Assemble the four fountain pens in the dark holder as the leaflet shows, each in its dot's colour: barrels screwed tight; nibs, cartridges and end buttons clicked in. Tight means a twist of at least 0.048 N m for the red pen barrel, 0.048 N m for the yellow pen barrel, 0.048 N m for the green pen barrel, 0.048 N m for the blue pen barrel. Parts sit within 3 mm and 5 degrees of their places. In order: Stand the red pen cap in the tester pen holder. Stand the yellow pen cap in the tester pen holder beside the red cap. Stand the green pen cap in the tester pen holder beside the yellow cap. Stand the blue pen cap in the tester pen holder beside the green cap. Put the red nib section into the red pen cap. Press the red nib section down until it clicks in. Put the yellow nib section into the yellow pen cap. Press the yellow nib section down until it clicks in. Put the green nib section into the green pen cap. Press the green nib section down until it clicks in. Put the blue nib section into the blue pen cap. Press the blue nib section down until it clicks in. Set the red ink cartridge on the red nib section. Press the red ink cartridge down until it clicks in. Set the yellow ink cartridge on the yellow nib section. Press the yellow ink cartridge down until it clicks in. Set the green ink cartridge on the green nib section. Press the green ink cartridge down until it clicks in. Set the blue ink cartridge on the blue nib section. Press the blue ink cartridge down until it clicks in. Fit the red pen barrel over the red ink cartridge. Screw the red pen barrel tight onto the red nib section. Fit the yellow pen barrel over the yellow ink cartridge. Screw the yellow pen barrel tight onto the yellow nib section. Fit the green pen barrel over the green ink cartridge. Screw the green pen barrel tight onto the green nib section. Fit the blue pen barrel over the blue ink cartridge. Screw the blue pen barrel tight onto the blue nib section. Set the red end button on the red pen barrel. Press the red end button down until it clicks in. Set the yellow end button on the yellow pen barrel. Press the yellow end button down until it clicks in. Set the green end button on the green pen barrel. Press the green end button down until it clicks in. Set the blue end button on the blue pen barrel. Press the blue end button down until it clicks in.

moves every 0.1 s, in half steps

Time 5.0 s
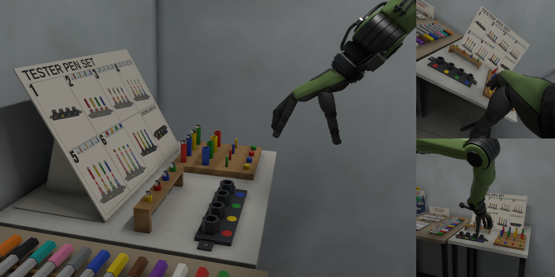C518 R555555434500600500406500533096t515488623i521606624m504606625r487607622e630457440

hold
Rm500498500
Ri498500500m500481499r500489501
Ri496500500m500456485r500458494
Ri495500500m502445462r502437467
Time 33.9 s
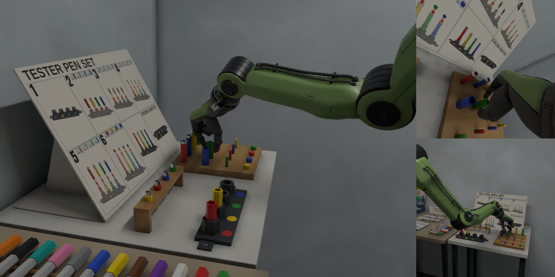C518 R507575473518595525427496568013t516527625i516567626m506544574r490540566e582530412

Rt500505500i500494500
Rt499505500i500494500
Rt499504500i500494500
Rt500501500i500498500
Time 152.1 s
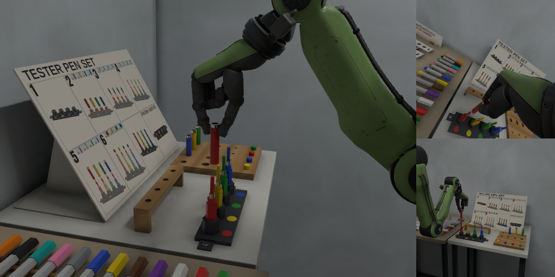C518 R508541393498600501407498537003t515534624i516558626m507545565r490542558e580545372

hold
hold
R499500499
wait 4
R500500500500500500500
hold
hold
R499502499
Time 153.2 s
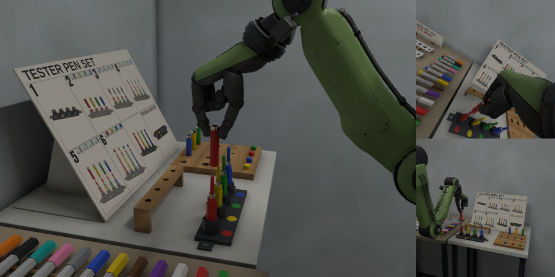C518 R508541392498600501407497536003t515534624i516558626m507545565r490542558e581546371

R499506499
R499512499
R499516499
R499516499
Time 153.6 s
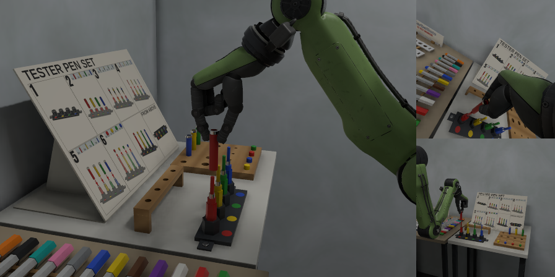C518 R508543392498600501407497536003t515534624i516558626m507545565r490542558e582546370

R500516500
R500514500
R500516500
R500520500
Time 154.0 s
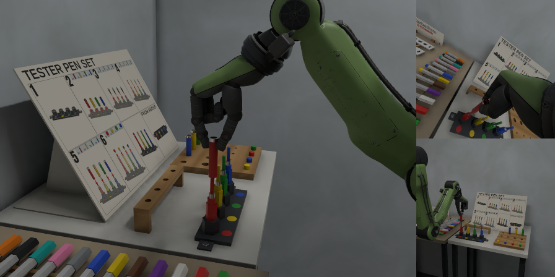C518 R508546392497600501407497536003t515534624i516558626m507545565r490542558e584546369

R501526499
R500528500500498500500
R499528499
R500524500
